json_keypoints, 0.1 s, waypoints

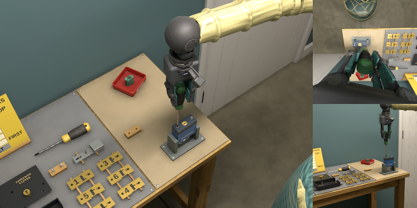R 514 239 294, 0 -1 -100, -2 100 -1, 31. Camera -180 530 1262, 57 -18 -80, -31 -95 0
{"arm": {"points": [514.0, 239.9, 414.3, 514.6, 213.7, 294.4, 513.7, 264.7, 294.1]}}

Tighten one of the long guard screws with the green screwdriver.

{"arm": {"points": [513.6, 239.8, 413.1, 499.6, 227.2, 293.2, 527.2, 251.7, 293.1]}}
